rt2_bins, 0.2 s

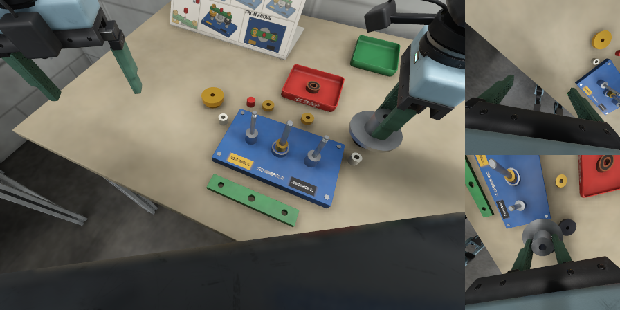R 387 -277 138, -1 -1 -100, 85 -53 0, 38. L 469 164 185, 0 0 -100, 0 -100 0, 110. Camera 203 -9 403, 50 -6 -86, -13 -99 0

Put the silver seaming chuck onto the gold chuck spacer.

0 137 165 138 128 128 128 195 128 128 128 128 128 128 0
